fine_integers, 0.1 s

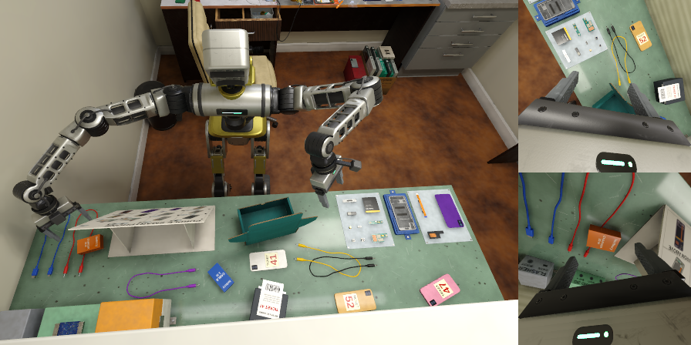R 507 -583 122, 27 14 -95, -71 70 -10, 103. L 445 336 324, 27 39 -88, 82 -57 0, 89. Base. Camera 759 81 1056, -46 2 -89, 0 100 3
50672,-58280,12191,-11116,26040,241,10300,44480,33616,32426,-25232,-13117,-6364,8947,0,0,0

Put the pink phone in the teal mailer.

52705,-57569,10830,-7906,26708,522,10300,44497,33623,32411,-25231,-13117,-6358,8947,1,1,0
